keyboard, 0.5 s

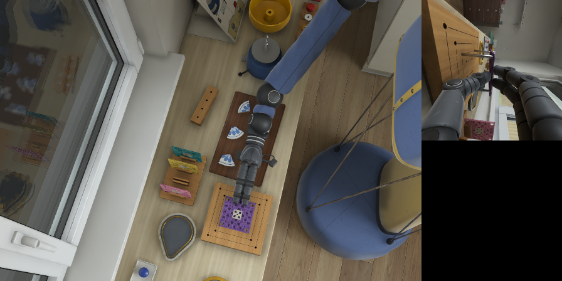R 29 1536 335, -26 7 -96, 0 -100 -7, 0, tips 0 -12 176, 15 10 178, -15 10 178. Camera 1625, -4 94 33, 100 5 0

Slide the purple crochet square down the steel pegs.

> f2 s1 i3 l1 thumb 0 -3 2 index 0 2 1
